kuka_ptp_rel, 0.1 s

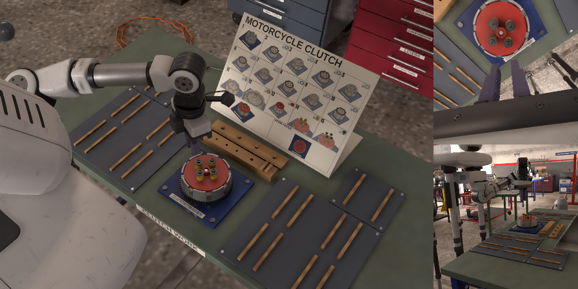R joints -71 106 62 126 59 101 142, 568 12 182, 0 -2 -100, -41 -91 1, 17. Torso joints 573. Base. Camera 34 -474 1026, 51 40 -76, 62 -79 0

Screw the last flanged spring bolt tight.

PTP_REL {A1 -0.07, A2 0.67, A3 -1.76, A4 0.44, A5 -2.16, A6 0.45, A7 -1.26}
GRIP(57.2)
